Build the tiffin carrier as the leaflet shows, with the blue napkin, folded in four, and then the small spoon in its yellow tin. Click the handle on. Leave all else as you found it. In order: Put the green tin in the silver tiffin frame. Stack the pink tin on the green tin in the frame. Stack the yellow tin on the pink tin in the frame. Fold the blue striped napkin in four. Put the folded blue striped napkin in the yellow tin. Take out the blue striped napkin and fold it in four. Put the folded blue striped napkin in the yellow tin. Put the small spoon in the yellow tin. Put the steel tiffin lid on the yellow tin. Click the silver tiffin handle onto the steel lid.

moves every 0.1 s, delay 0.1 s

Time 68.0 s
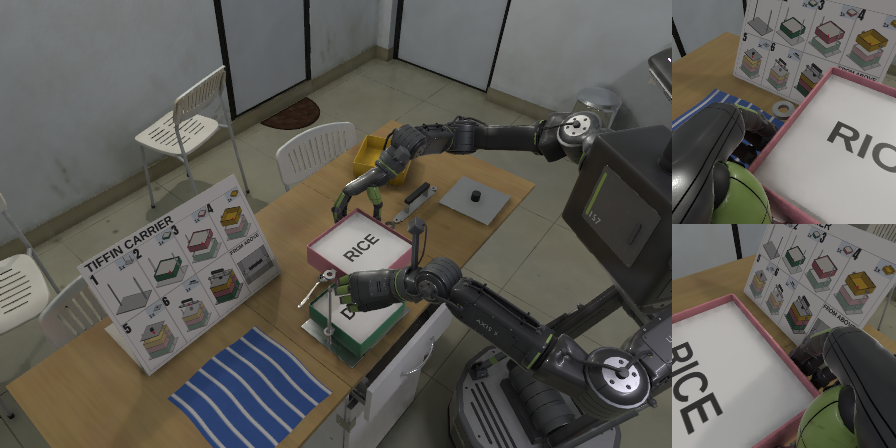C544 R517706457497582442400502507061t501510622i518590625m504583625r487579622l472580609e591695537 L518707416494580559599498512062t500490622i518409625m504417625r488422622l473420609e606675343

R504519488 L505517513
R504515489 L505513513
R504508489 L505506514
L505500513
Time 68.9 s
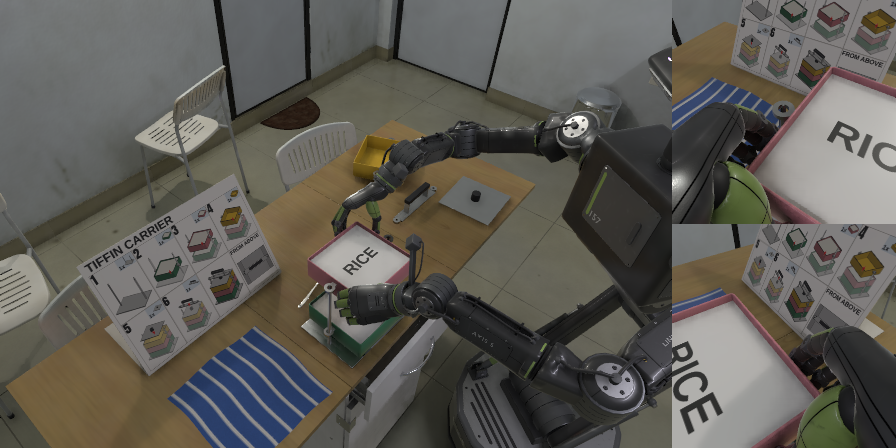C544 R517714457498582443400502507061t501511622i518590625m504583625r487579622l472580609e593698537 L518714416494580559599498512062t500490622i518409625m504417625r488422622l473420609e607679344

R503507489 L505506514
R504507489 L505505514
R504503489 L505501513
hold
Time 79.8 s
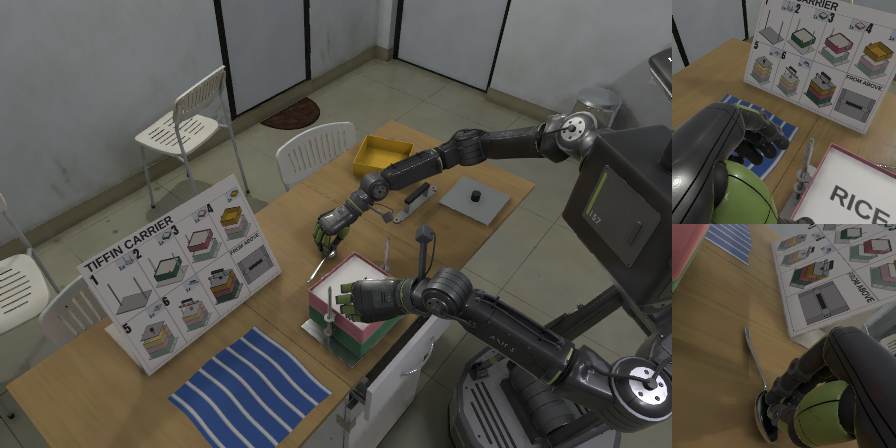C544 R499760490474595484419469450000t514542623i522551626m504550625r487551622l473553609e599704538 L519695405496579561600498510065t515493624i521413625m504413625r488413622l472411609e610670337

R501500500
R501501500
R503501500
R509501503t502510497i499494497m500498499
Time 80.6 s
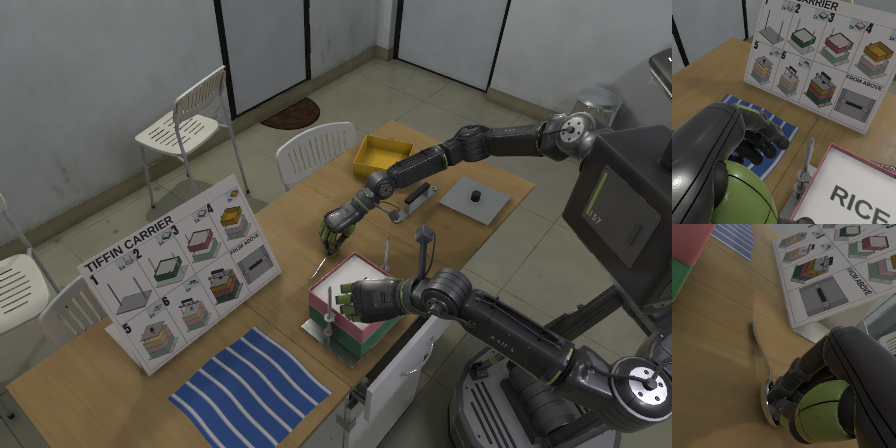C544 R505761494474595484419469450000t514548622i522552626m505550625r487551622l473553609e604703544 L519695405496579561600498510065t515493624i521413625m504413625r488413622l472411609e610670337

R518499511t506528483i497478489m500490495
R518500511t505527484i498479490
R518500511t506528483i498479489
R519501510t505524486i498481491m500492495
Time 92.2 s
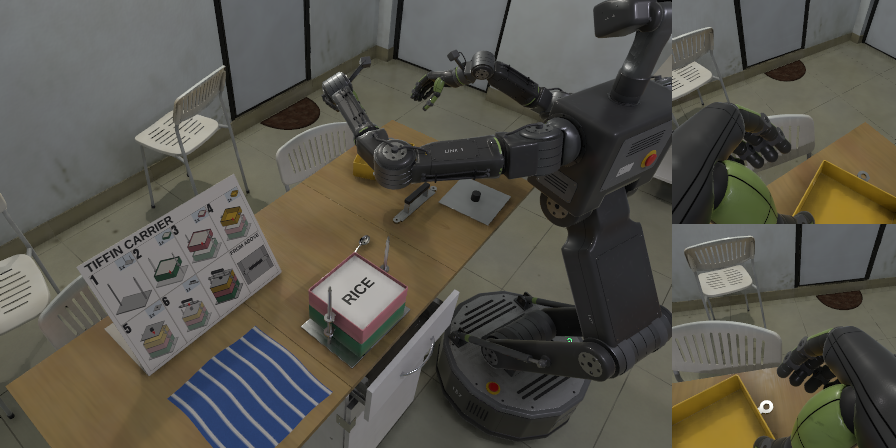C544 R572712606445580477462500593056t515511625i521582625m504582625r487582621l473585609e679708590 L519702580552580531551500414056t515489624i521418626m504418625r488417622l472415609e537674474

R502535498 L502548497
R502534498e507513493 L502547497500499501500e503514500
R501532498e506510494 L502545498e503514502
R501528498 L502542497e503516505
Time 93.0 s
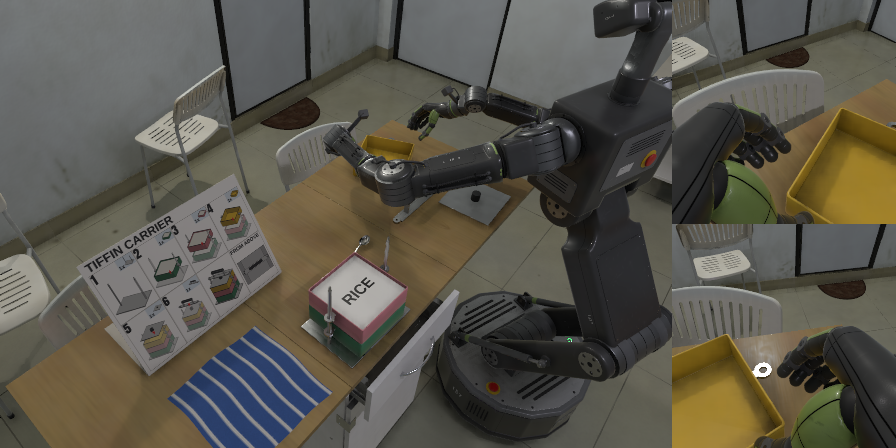C544 R572737605444580477462501593056t515511625i521582625m504582625r487582621l473585609e683716585 L519737578552580531552500414056t515489624i521418626m504418625r488417622l472415609e540685475

L502498500
hold
R501499500
hold
R501503500 L502503501
R500511500 L502510503
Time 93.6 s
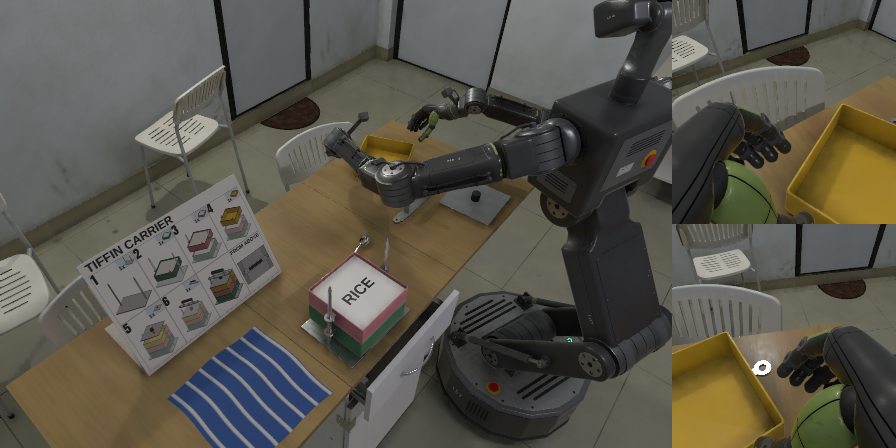C544 R572737605444580477462500593056t515511625i521582625m504582625r487582621l473585609e683716584 L520737578551580531552500414056t515489624i521418626m504418625r488417622l472415609e540686475

R499519500 L503519505
R499524500 L504525505500501500500
R499527500 L505527504
R500527500 L504527502
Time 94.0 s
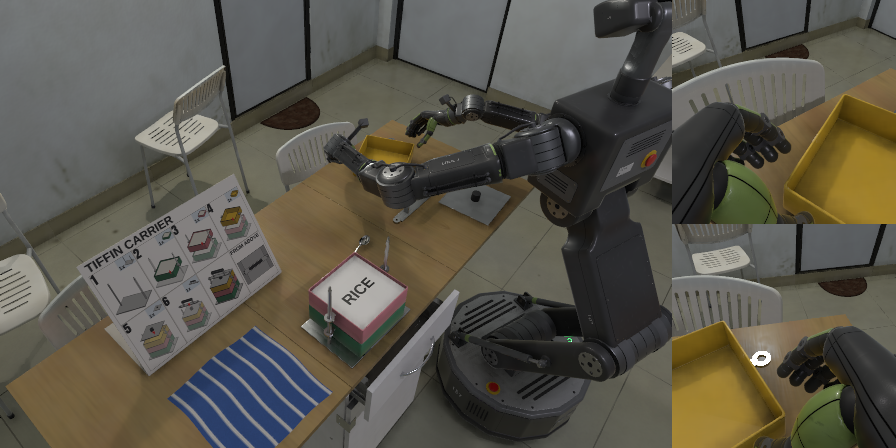C544 R571746605444580477462501593056t515511625i521582625m504582625r487582621l473585609e683719581 L521746580552580531551500414056t515489624i521418626m504418625r488417622l472415609e542691480

R500523499501500501500 L503523501
R500518499 L503519501
R500511499 L503512500
R501504500500500500500 L501504500
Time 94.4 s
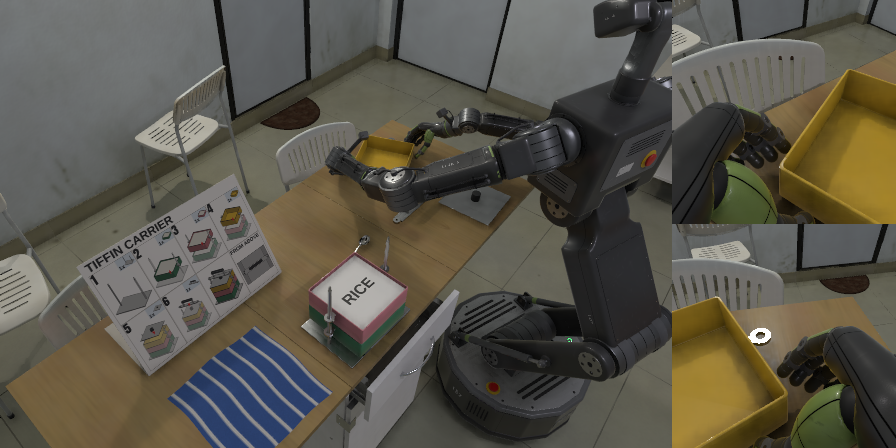C544 R571756605444580477462500593056t515511625i521582625m504582625r487582621l473585609e683721579 L521756581552580531551500414056t515489624i521418626m504418625r488417622l472415609e544696483

hold
hold
hold
R495498497 L507498502
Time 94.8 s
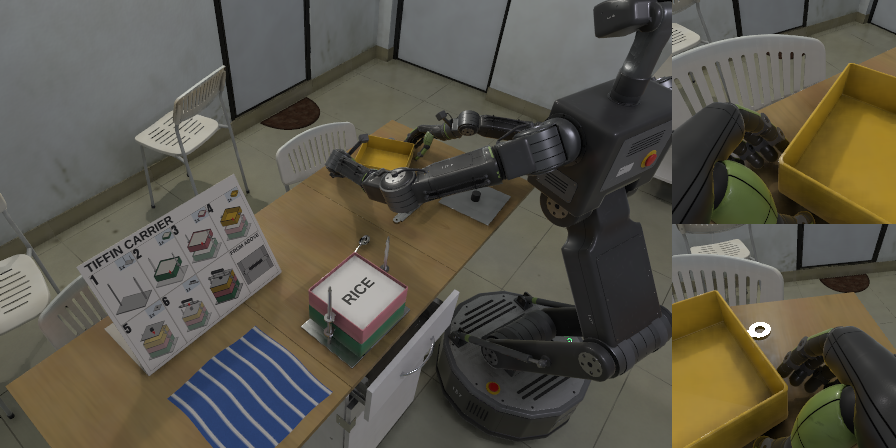C544 R571757605444580477462500592056t515511625i521582625m504582625r487582621l473585609e683721579 L521757581552580531551500414056t515489624i521418626m504418625r488417622l472415609e544697483

R489498494 L513498506
R486498491e484494497 L516498507e498496502
R486498492e485491501 L517498507
R485497491t503502500e485490501 L519498508t501499501
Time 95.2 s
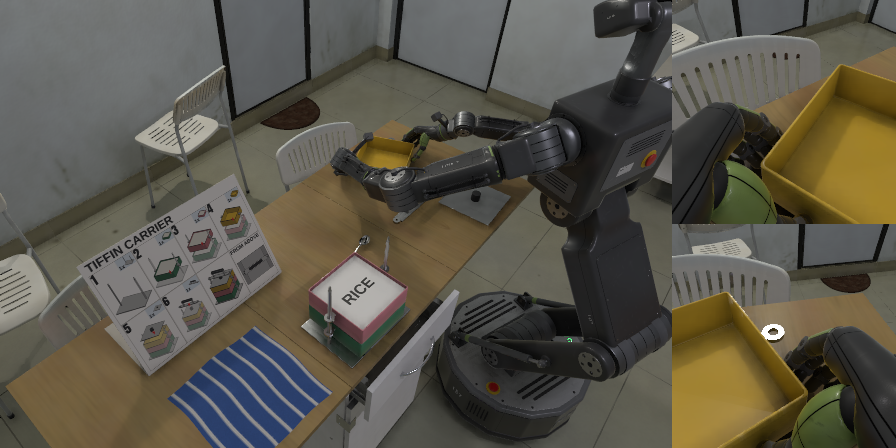C544 R566757603445580478462500593061t510507624i520585625m504582625r487582621l473585609e678719578 L525757583551580531552501414060t512491624i520414626m504418625r488417622l472415609e543695482

R485497489i501498500r500497500l500497500e485491499 L521499509t504496501i502500500r500504500l500504500
R487497490t510517500i501491500m500497499r500496500l500495500 L518499508t507487500i502507500m500502500
Rt511532497i502482499m500493498 L516500507t508472498i502515500m501506499r500503500
Rt513547491i502473498m500489498 Lt510458492i502525499m501511498
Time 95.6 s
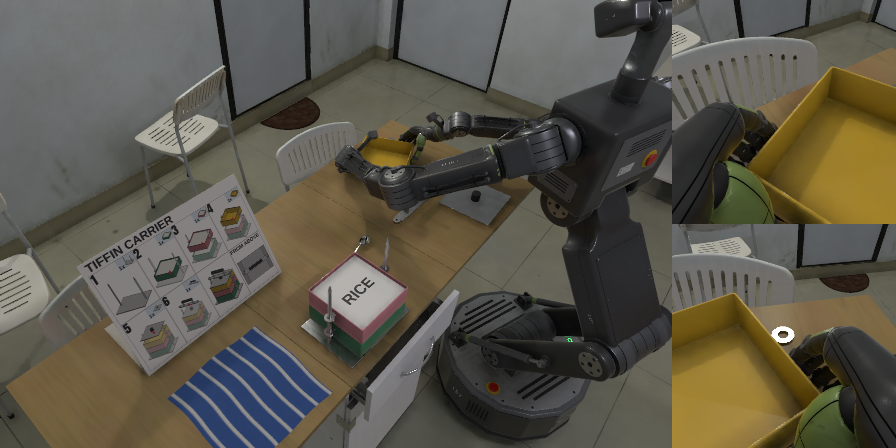C544 R564757603445581478463500593065t504505623i518589625m504582625r487579621l473580609e676717579 L527756584550581531553500415065t506492623i518408625m503416625r488421622l472419609e543694482

Rt513550489i502471497m500488498 Lt512450486i502530497m501514497
R492495491t513546490i502473497 L515499506t512452487
R492486491t514539493i502475498m501489498e495494503 L516490507t513458489i502528498
R494475492t514530496i502478499m501491498e497489511 L518479508t513467494i503524499m501512498
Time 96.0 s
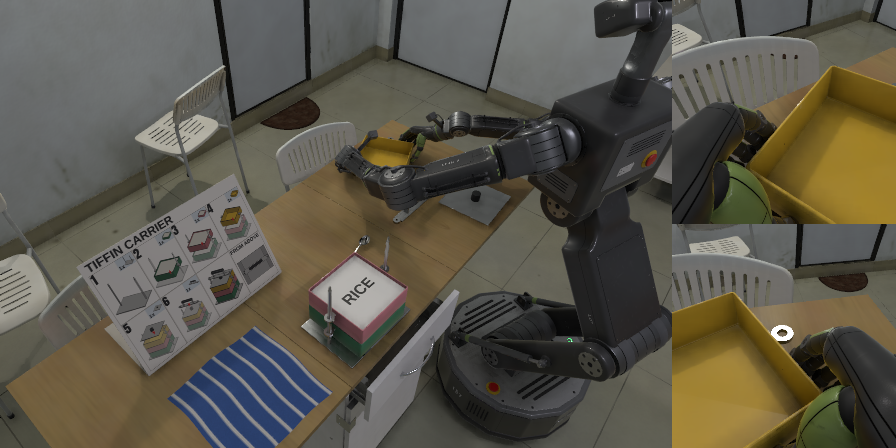C544 R564756603446581479464500593059t500511622i519590625m503582625r487579621l473580609e676716580 L527755584550581531553500415056t502484622i518409625m503416625r488421622l472419609e543693482

R501467493500499503500t515521499i502483500m501494499e504491513 L524470512501504498500t514478498i503519500m501509499
R511465496499501503500t515515500i502486500m501496499e511495512 L533468516501506498500t514486500i503515501m501506500
R522465501499502503500t515511502i502488501m501497500e519498513 L544469523501507498500t514491501i502512501m501505500
R530466505499503503500t515508502i502490500e526499514 L552470528500508498500t514493501i502510501m501504500
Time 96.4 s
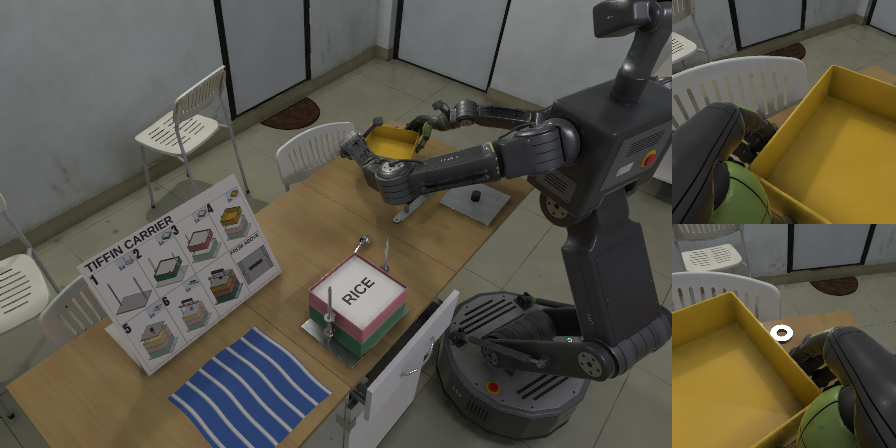C544 R571743606445581481468500595062t500510622i519590625m503582625r487579621l473580609e683714587 L534743588551581530550500413058t501486622i518408625m503417625r488421622l472419609e540687482

R534469507499503503500t515508502 L555471530500509498500t514495502i502509501m501503500
R534469508499503503500t515515501i502487500m501496500 L556471529501509498500t514496502i503508501m501502500
R534469508499503502500t515525499i502482500m501494499e525501507 L556471528501508498500t514492501i503510500m501503499
R534469507499504502500t516535496i502477499m501491499e524499506 L556471528500508498500t514486500i503512500m501505499
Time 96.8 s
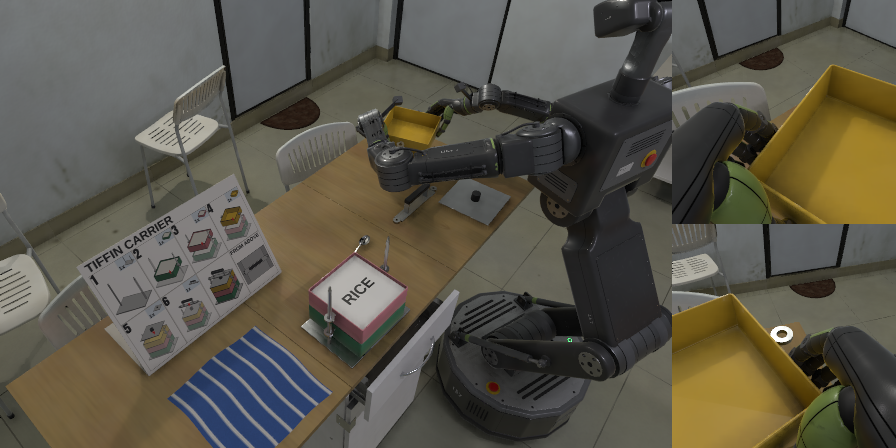C544 R589732613443581486475500597062t499509622i519589625m503582625r487579621l473580609e697714592 L551732599553581525542500409060t501488623i518409625m503417625r488421622l472419609e540683489

R534469507499504502500e525495508 L556471528501509498500t514478498i503517500m501507499
R534469508500504503500t516532496i502478499e525492509 L557471528501509498500t514477498
R534470508500503503500t516528497i502479499m501491498 L557471527500508498500t514479499i503515501
R534470508499503502500t516525498i502481499m501492498 L558470527500508498500t514483499i503514500m501506499
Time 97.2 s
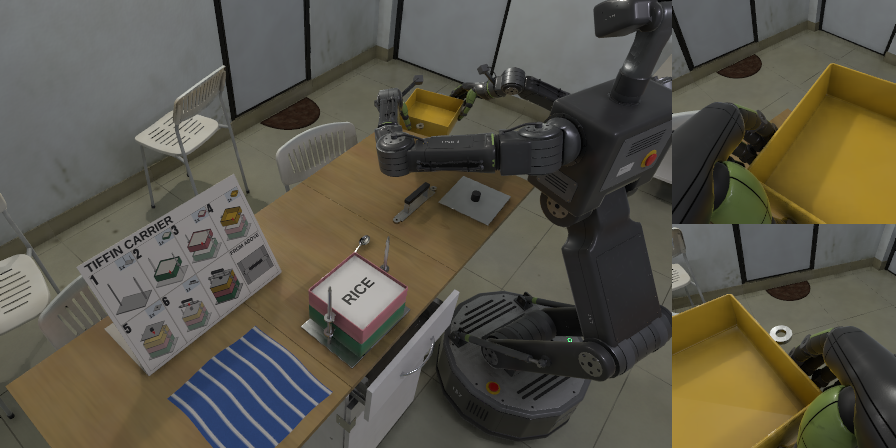C544 R607720620442581491484499599060t499511622i519590625m503583625r487579621l473580609e711711596 L567721609555581520535500406059t501487622i518409625m503417625r488421622l472419609e542679500

R534470509499503502500t516522499i502482500m501493499 L558470527501509498500t514485500i503513501m501505500
R533470509500503503500t516519500i502484500 L557470526501509497500t514487501i503512501e515491540
R533471509500503503500t516518500m501493499 L557470526500509498500t514488501m501504500e517488539
R533471509500503502500t516517500i502484500m501494499 L558470525500509498500i503512501e520488540
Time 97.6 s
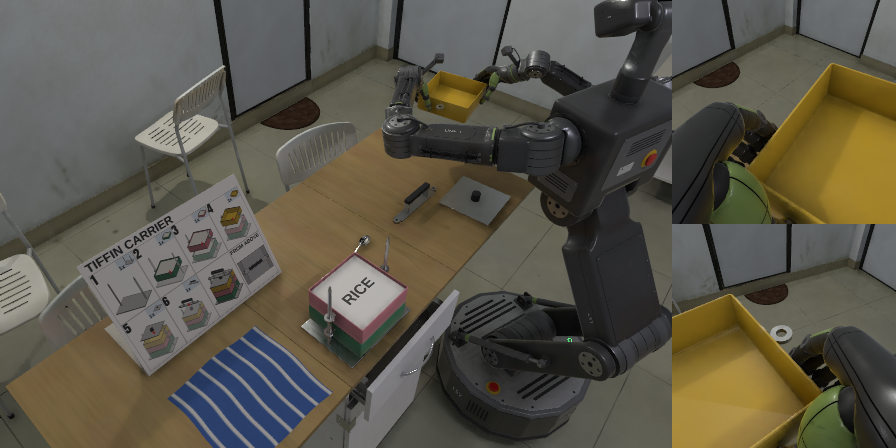C544 R625709627441581496493500600061t499511622i519591625m503583625r487579621l473580609e723706598 L584709620557581515526500404059t501487623i518409625m503417625r488421622l472419609e546675514

R533470509500503502500 L558470524501509498500t514486500m501505499e523490541
R532471509500503502500t516518500 L558470524501509498500t514484499i503514500e525488538
R531473509500503502500t516521500i502483500m501493500 L557471523500508498500t514483499m501506499
R528474508500503502500t516522500i502482500 L554472521500508498500
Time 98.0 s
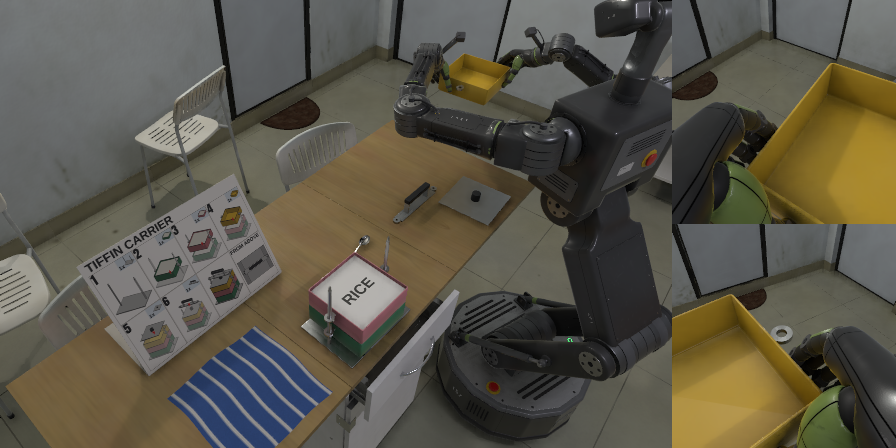C544 R643697633441581501501500600061t499511622i518591625m503583625r487579621l473580609e736698599 L602698630558581510518500402059t500487622i518409625m503417625r488421622l472419609e555669528

R520479505500501502500t516523499m501492499e517487500 L546478515500507498500t515484500m501505499
R511485502500500502500 L537484510501506498500t515486501i503512501
R500491498t516522499 L527490504t515488501i503511501m501504500
Lt515489501
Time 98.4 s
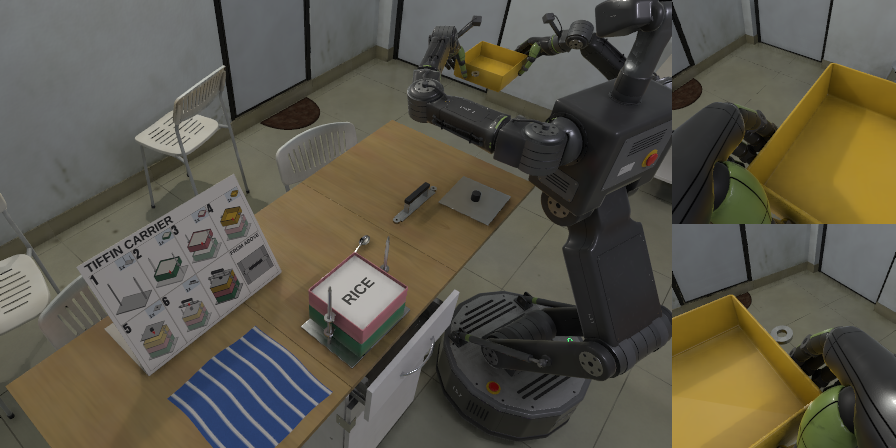C544 R652691637441581503506500600061t499511622i518591625m503583625r487579621l473580609e743694599 L611692636558581508513500401059t500487622i518409625m503417625r488421622l472419609e562666536

Lt515488501
Lt515487501
Li503512501
Lt515486501 B494503500
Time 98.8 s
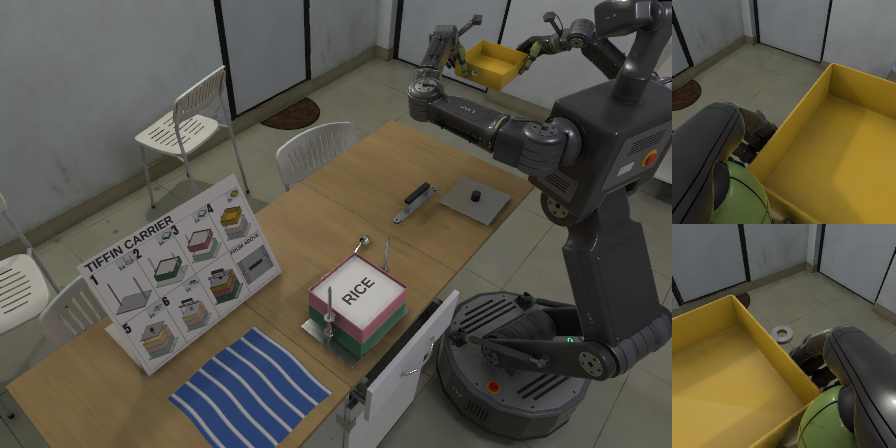C544 R652691637441581504506500600061t499511622i518591625m503583625r487579621l473580609e743693599 L611692636558581508513500401060t500487622i518409625m503417625r488421622l472419609e562666536

B485507500
Lt515485500i503513500m501505499 B474513500
R490496489 Lt515484500 B464518500
B455522500
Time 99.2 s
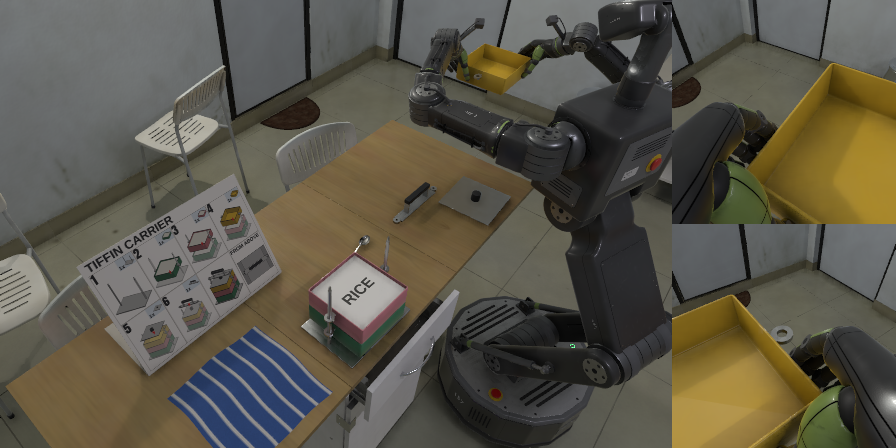C544 R653691627441581503506500600061t499511622i518591625m502583625r487579621l473580609e744693588 L612692625558581507513500401059t500487622i518409624m503417625r488421622l472419609e562666524

B448525500
Lt515486500i503512501 B443528501
B441529501
Lt515487501i503511501m501504500 B442528500
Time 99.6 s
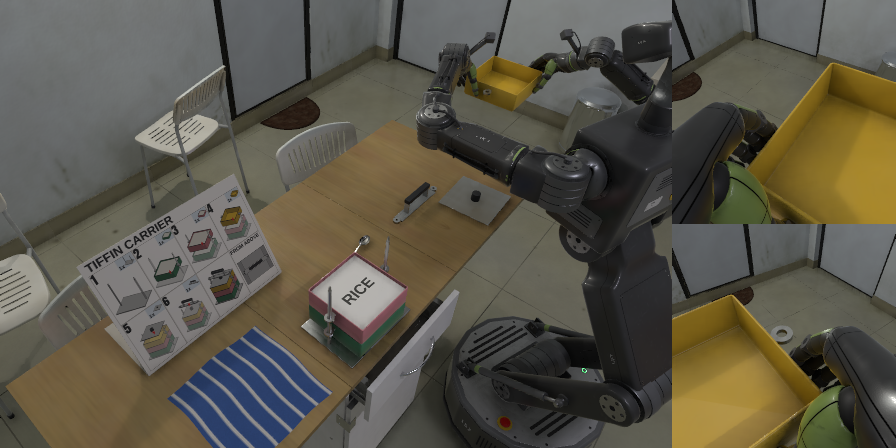C544 R655690599441581504506500600061t499511622i518591625m502583625r487579621l473580609e745693561 L614692598558581508513500401059t500487622i518409625m503417625r488421622l472419609e564666498

B444528500
B447526500
Lt515486500 B453523500
Li503513501m501505499 B461519500
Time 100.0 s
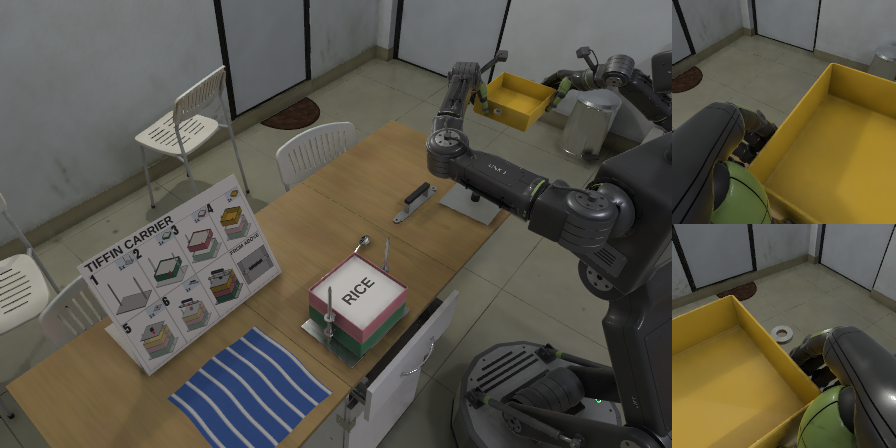C544 R656690574441581504506500600061t499511622i518591625m502583625r487579621l473580609e747693536 L615692572558581508514500401059t500487623i518409625m503417625r488421622l472419609e566666473

Lt515485500 B470515500
B480509500
B492504500
B498503500
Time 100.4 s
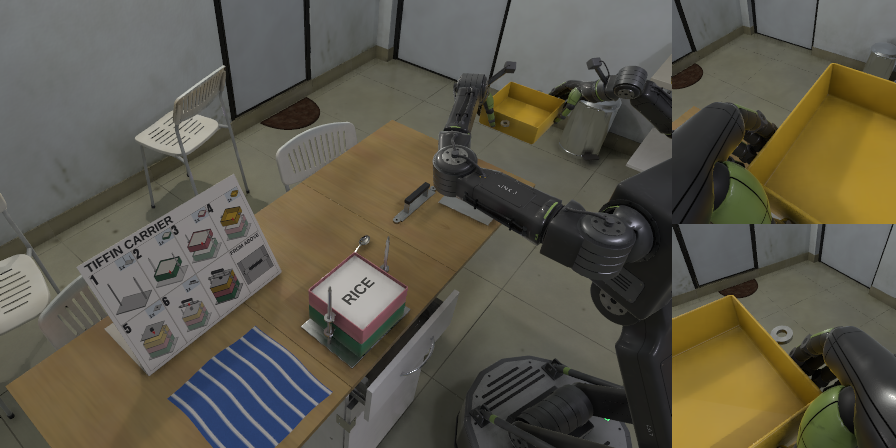C544 R657690563441581504506499600061t499511622i518591625m502583625r487579621l473580609e748693526 L616691562558581508514500401059t500487622i518409625m503417625r488421622l472419609e567666463

B499508500
B496515500
B494521500
B492527500
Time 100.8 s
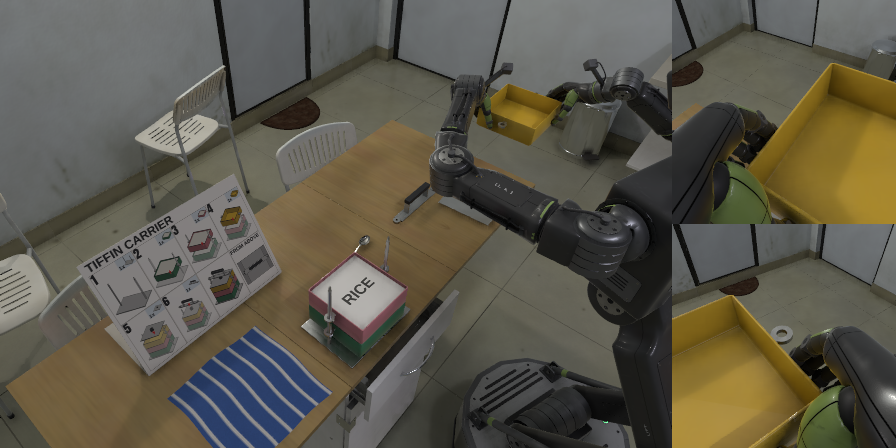C544 R653691561441581503506500600061t499511622i518591625m502583625r487579621l473580609e743693522 L612692560558581508514500401059t500487622i518409625m503417625r488421622l472419609e562666458

B490534499
Lt515484500 B488539499
B487544499
B486549499
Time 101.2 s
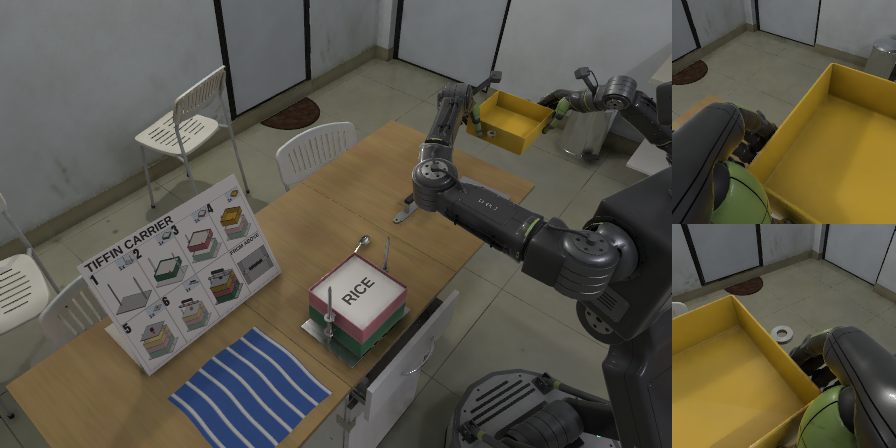C544 R642691548441581503506500600061t499511622i518591625m502583625r487579621l473580609e732693510 L601692547558581508513500401059t500487622i518409625m503417625r488421622l472419609e551666446

B485554499
L516497496 B483558499
B482561499
B481564499
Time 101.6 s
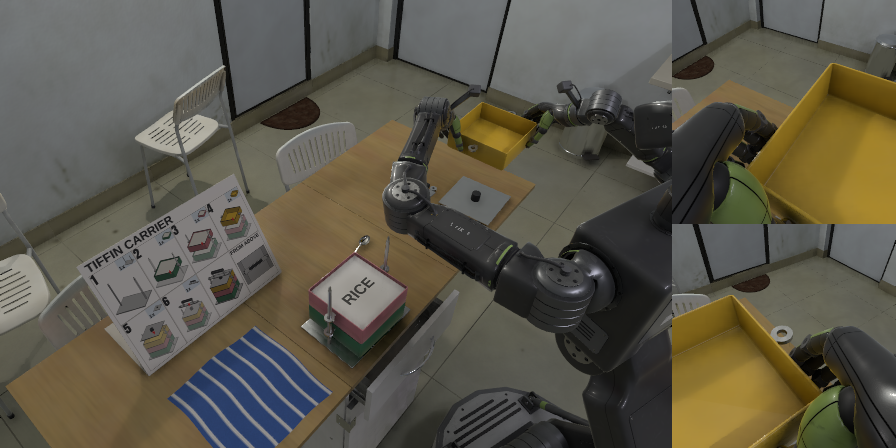C544 R624691530441581504506500600061t499511622i518591625m502583625r487579621l473580609e715693491 L583692528558581508513500401059t500487622i518409625m503417625r488421622l472419609e533666428

B481567499
B480569498
B480570498
B480570498
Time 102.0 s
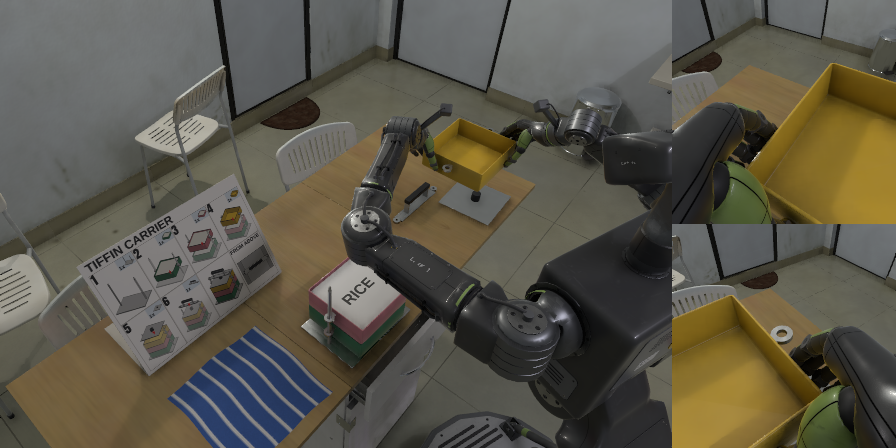C544 R604691508441581504507500600061t499511622i518591625m502583625r487579621l473580609e694693469 L563692507558581507513500401059t500487622i518409625m503417625r488421622l472419609e512666407

B480571499
B479571499
B480570499
B480568498
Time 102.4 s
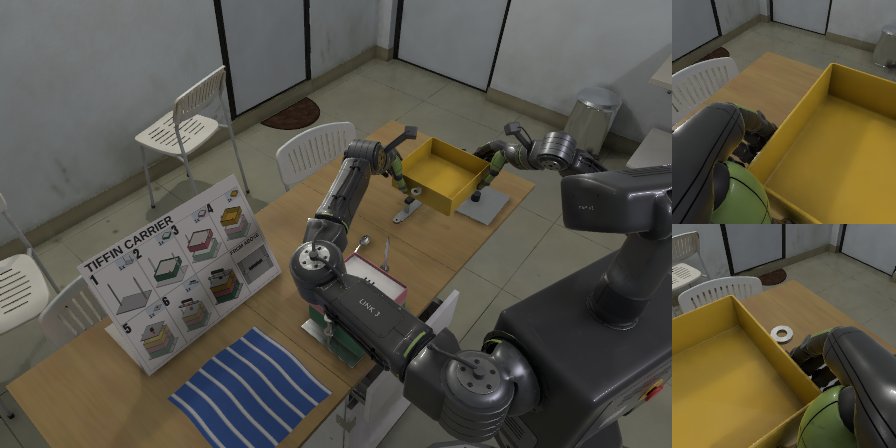C544 R582691485441581504507500600061t499511622i518591625m502583625r487579621l473580609e672693446 L541692484558581507512500401059t500487622i518409625m503417625r488421622l472419609e490666385

B481566498
B482563499
B483559499
B483556499
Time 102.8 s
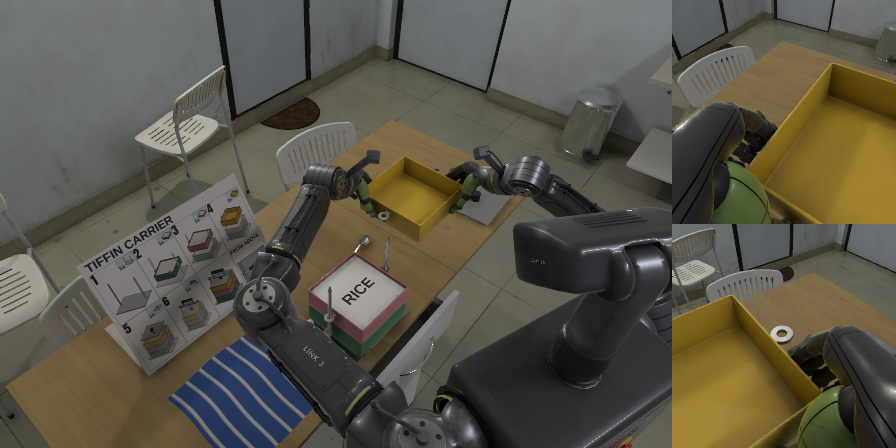C544 R563691465441581505507500600061t499511622i518591625m502583625r487579621l473580609e653693425 L522692464558581507512500401059t500487622i518409625m503417625r488421622l472419609e471666365

B485552499
B487547499
B488542499
B489537499
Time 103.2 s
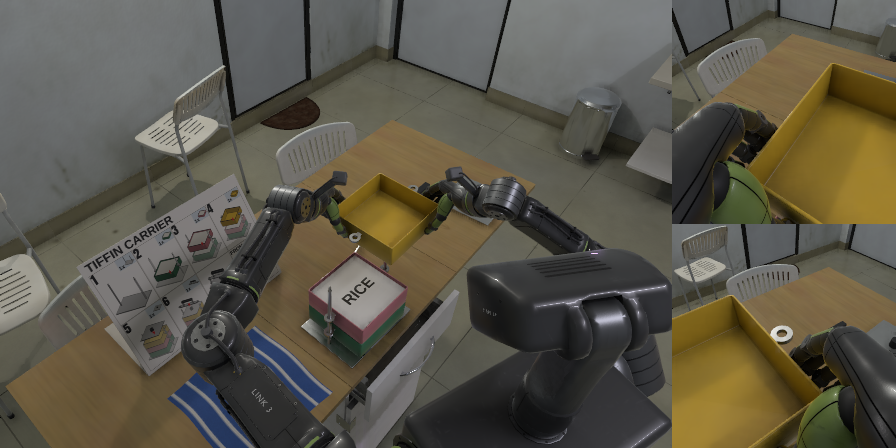C544 R548690450442581505508500600061t499511622i518591625m502583625r487579621l473580609e638693410 L507692449558581507512500401059t500487622i518409625m503417625r488421622l472419609e456666350

B491531499
B493525500
B494519500
B496512500
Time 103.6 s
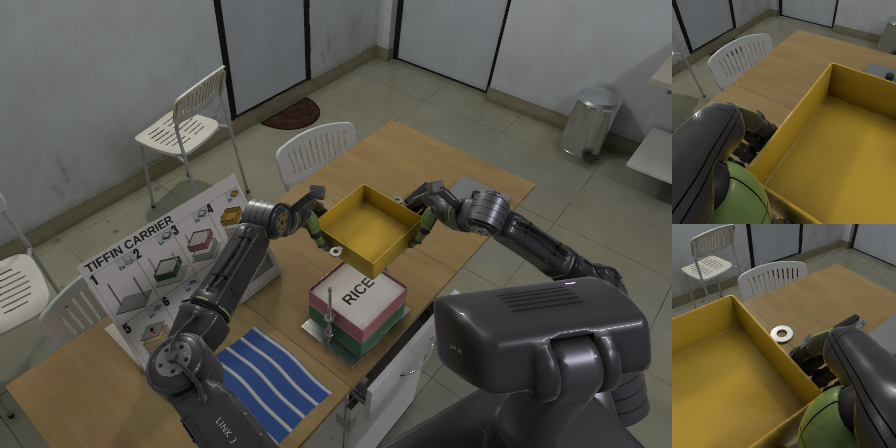C544 R539690441442581505508500600061t499511622i518591625m502583625r487579621l473580609e630693401 L498692441558581507511500401059t500487622i518409625m503417625r488421622l472419609e447666342

B498506500
hold
hold
hold
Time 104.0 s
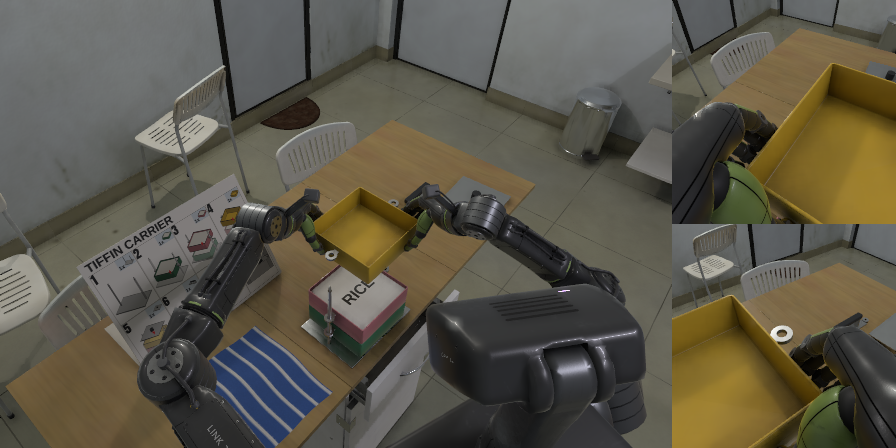C544 R539691440441581505508500600061t499511622i518591625m502583625r487579621l473580609e629693400 L498692440558581507511500401059t500487622i518409625m503417625r488421622l472419609e446666341

hold
hold
hold
hold
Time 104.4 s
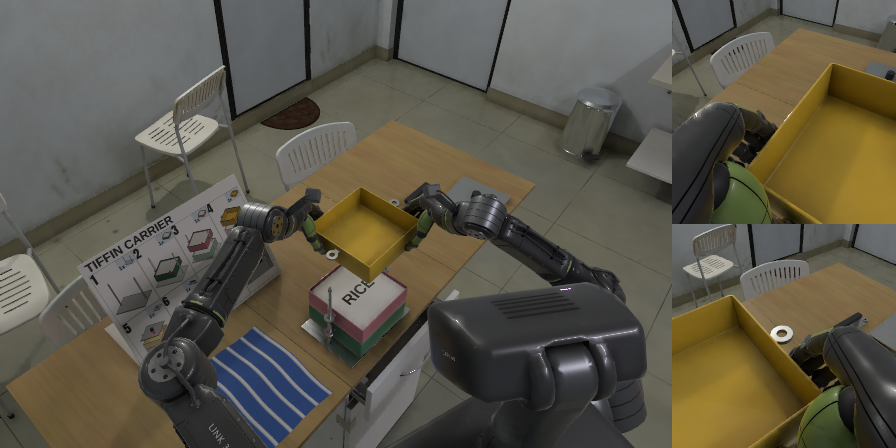C544 R539691440441581505508500600061t499511622i518591625m502583625r487579621l473580609e629693400 L498692440558581507511500401059t500487622i518409625m503417625r488421622l472419609e446666341

hold
R487506490499497504500 L514501492499503500500
R485514485499497506500 L512507487498502501500
R485523487499497505500 L512517488
R487528491 L514525492500503499500
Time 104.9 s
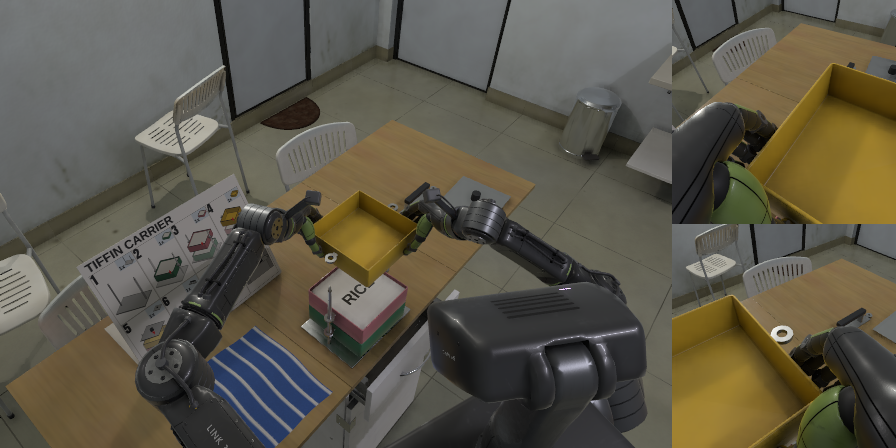C544 R538695438439579504508501600061t499511622i518591625m502583625r487579621l473580609e630697397 L497694437556583506512499401059t500487622i518409625m503417625r488421622l472419609e444667339

R489531494 L516529496
R490529495 L517529497
R490524495 L517524497
R489519494 L516518496
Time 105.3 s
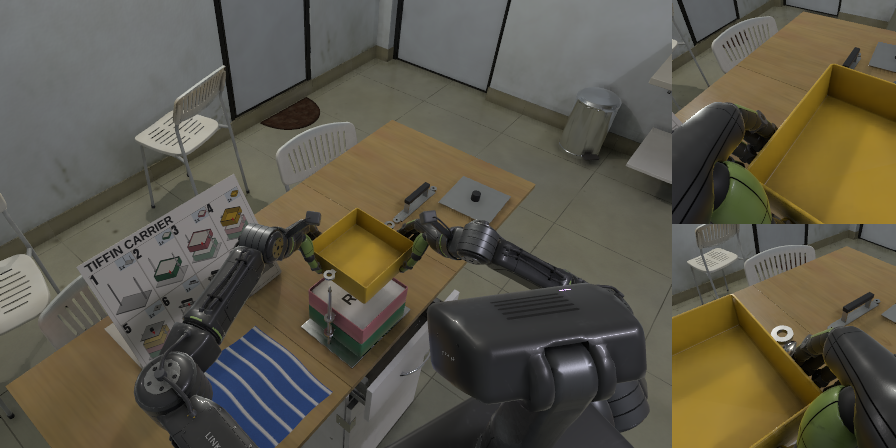C544 R537708437439579503507502600061t499511622i518591625m502583625r487579621l473580609e633701393 L496707437555583505512499401059t500487622i518409625m503417625r488421622l472419609e444674338

R489515494 L516515497
R489513494 L516513497
R489507495 L516507497
hold
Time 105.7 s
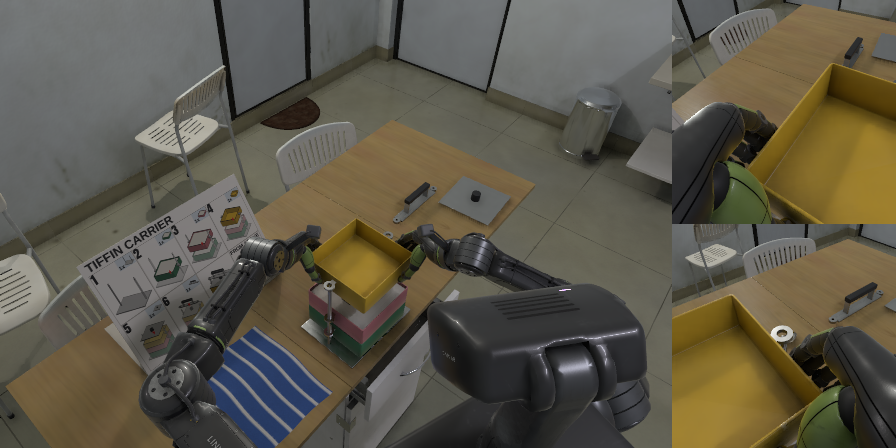C544 R537714437439579503507502600061t499511622i518591625m503583625r487579621l473580609e634704391 L496714436555583505512499401059t500487622i518409625m503417625r488421622l472419609e445677338

hold
L517498497
R490498495
R490502494 L517502497
R490505494500498502500 L517505497e506502506
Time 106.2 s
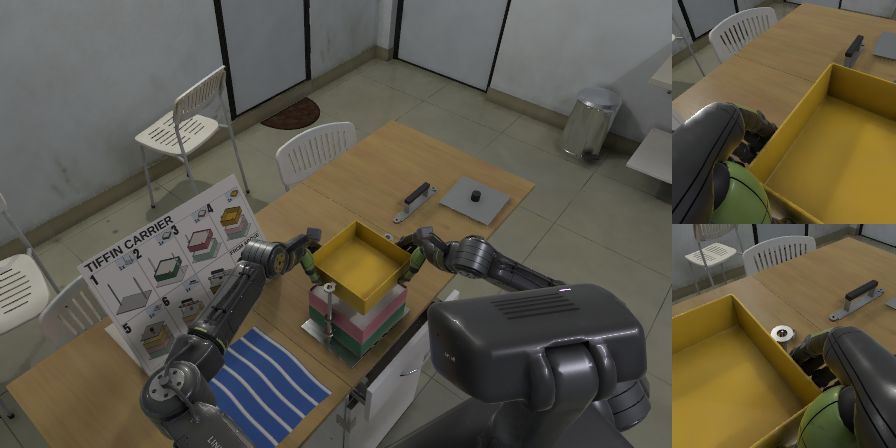C544 R537715437439579503507502600061t499511622i518591625m503583625r487579621l473580609e635704390 L496715436555583506512499401059t500487622i518409625m503417625r488421622l472419609e445678338

R489507494 L517508497499503498500
R489508494 L516509497
hold
Rt515524498i502480499 Lt514483500i502515501
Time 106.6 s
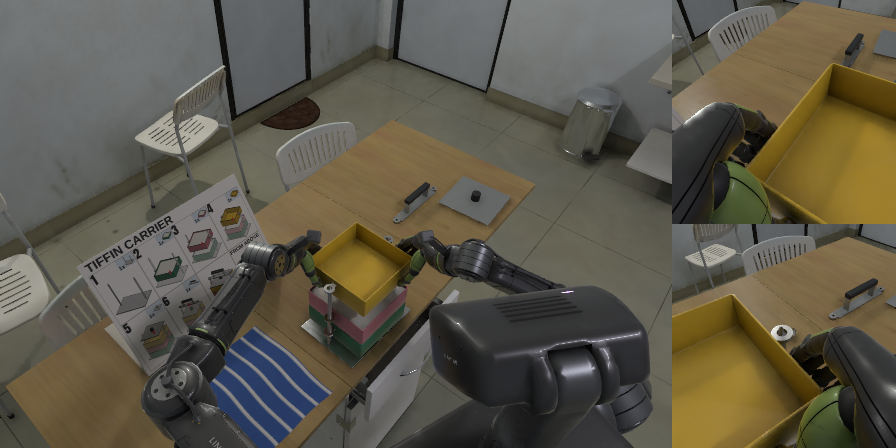C544 R538717437438579503507502600061t501511622i519591625m503584625r487579621l473580609e635704390 L496716436555583505512499401059t501487622i519408625m503417625r488421622l472419609e445677338

Rt515525498m501491499 L517508497i502515500m501506499
hold
Rt515523499 L517507497
R488501495t515522499i502481500m501492499 L517503497499503498500
R489497495t515521499i502482500 L517498497
R489496495t515520499m501493499 Lt514485500i502514501m501506500
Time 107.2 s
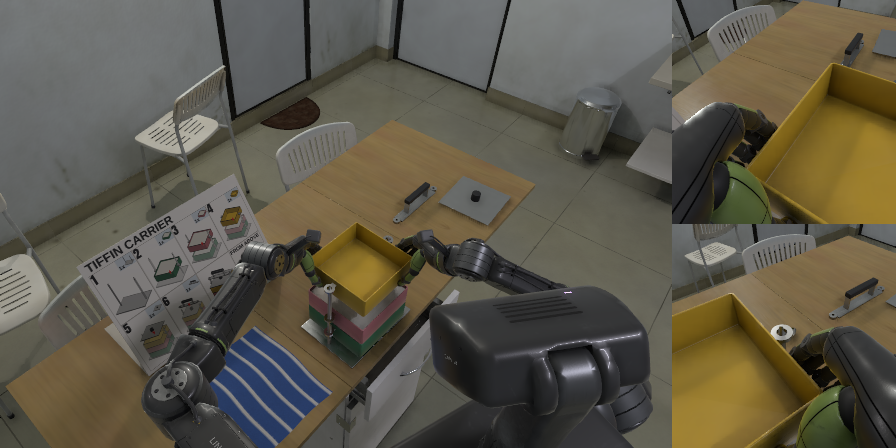C544 R538716437439579502507503600061t500511622i519591624m503583625r487579621l473580609e635704390 L496715436555583505511498401059t501487622i518409624m503417625r488421622l472419609e445677338

Rt515519500i502483500 L517498497i502513501
Lt514486500m501505500
hold
R489498494
R488498494 L516499496
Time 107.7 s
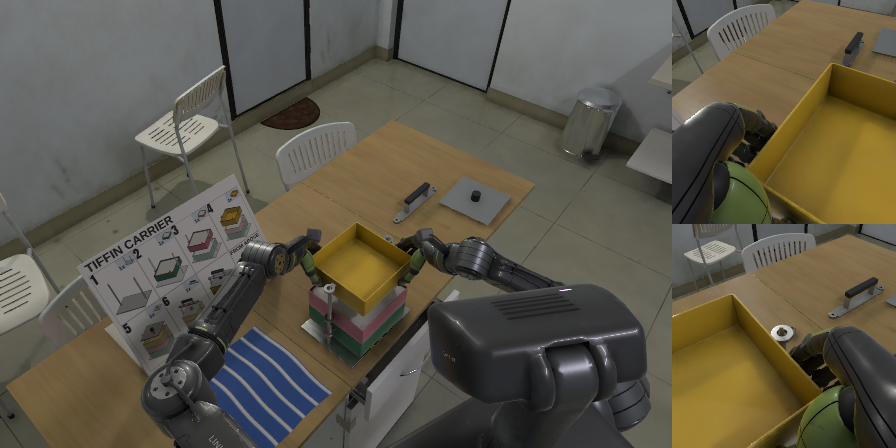C544 R538716437439579502507503600061t500511622i519591624m503583625r487579621l473580609e635704390 L496715436555583505511498401059t501487622i518408625m503417625r488421622l472419609e445677338

R487498493 L515499496
R487498493 L515499495
R489499492 L517499495
R491499493 L519499495
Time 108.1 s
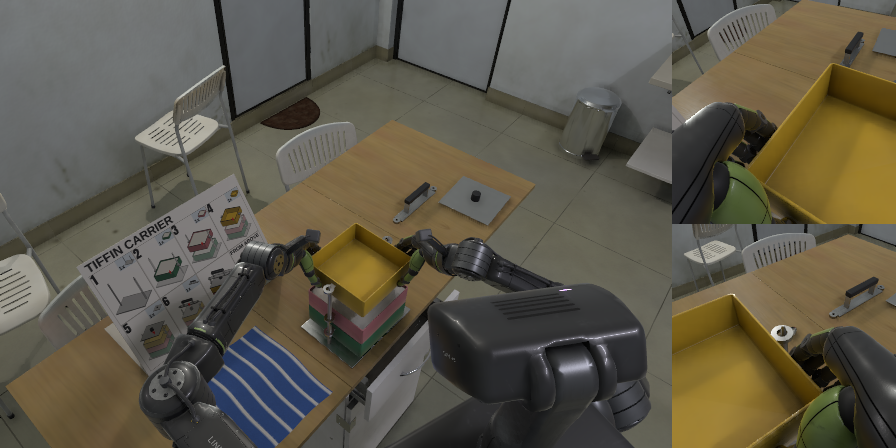C544 R537716436439579502507503600061t500511622i519591624m503583625r487579621l473580609e634704390 L496715436555583505512498401059t501487622i518408625m503417625r488421622l472419609e444677337

R492499494 L520500497
R492498496 L520500499
R492498498 L519499500
R490499498t515521499 L518498500
